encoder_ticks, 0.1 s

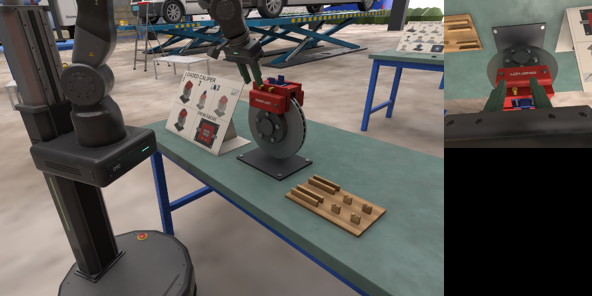R joints -30 23 96 21 42 -48, 480 230 326, 19 38 -91, -90 44 0, 39. Torso joints 491. Camera 756 -570 515, -39 81 -44, 91 42 -4
1711,2307,3142,2284,2524,1507,39,491

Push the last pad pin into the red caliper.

1709,2259,3152,2252,2570,1545,68,491
